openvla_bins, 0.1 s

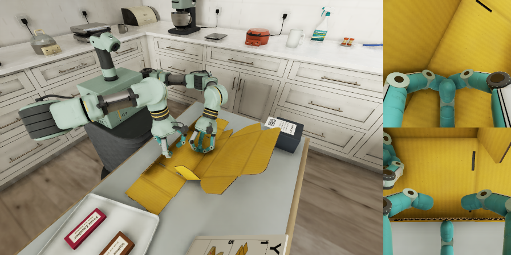R -75 85 657, 18 82 54, -88 38 -29, 38, tips 0 -28 133, 24 14 132, -21 12 131. L 29 101 718, -28 94 18, -82 -14 -56, 0, tips 0 8 131, 5 -4 130, 7 4 118. Base. Camera 555, -1 -76 -64

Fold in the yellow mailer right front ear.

120 124 131 125 130 126 65 128 128 128 128 128 128 128 128 128 128 128 128 128 128 128 1 128 128 128 128 128 128 128 128 128 128 128 128
